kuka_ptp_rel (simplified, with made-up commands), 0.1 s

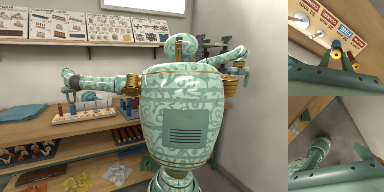R joints 111 -20 63 124 10 141 15, 319 -419 267, 0 0 -100, 0 -100 0, 110. L joints 57 93 -40 56 -131 118 153, 327 745 138, -1 0 -100, -74 67 1, 33. Torso joints 249. Base. Camera -638 124 445, 96 7 -26, 7 -100 -1

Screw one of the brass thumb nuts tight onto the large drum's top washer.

L: PTP_REL {A1 -0.05, A2 -0.02, A3 0.08, A4 0.08, A5 -0.21, A6 0.22, A7 0.61}
L: GRIP(22.5)
